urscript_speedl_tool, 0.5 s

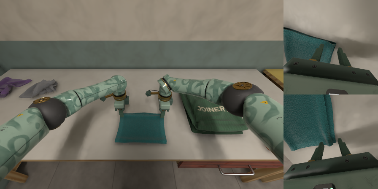R 116 571 422, 0 100 -5, 1 5 100, 46. L -114 571 427, 0 100 -4, -1 4 100, 46. Base. Head 0 45. Camera 1412, 0 71 71, 100 0 0

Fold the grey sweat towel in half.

speedl(in_tool([-0.034, -0.038, -0.115, -0.08, 0.00, 0.00]), a=5) # right
rq_move(147) # right
speedl(in_tool([0.040, -0.031, -0.116, -0.07, 0.00, 0.00]), a=5) # left
rq_move(148) # left
set_base([0.000, 0.000, 0.000])
set_head([0.00, 0.00])
